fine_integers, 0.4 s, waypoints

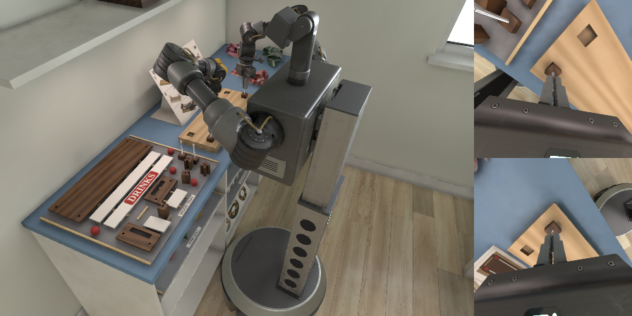R 472 -486 101, 0 0 -100, -92 39 0, 4. L 424 -73 102, 1 0 -100, 60 -80 0, 4. Base. Camera -208 867 948, 35 -66 -67, -87 -49 3
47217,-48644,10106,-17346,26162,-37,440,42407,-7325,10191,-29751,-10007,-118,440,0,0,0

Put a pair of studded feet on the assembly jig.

47279,-48665,9600,-17358,26170,-37,0,42488,-7245,9627,-29756,-10007,-142,0,-4,0,2
